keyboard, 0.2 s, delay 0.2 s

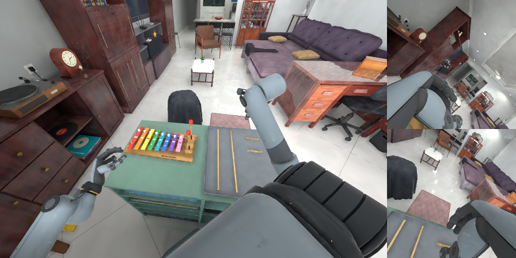R 270 406 497, -5 100 1, 41 2 91, 36, tips 17 21 123, 26 73 125, 6 73 124, -13 40 67. L -315 475 309, 75 0 67, 66 8 -74, 26, tips 17 -26 124, 25 -68 124, 6 -68 125, -13 -40 66. Base. Head -32 46. Camera 681, 0 72 70, 100 0 0

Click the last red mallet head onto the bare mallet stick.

R> d1
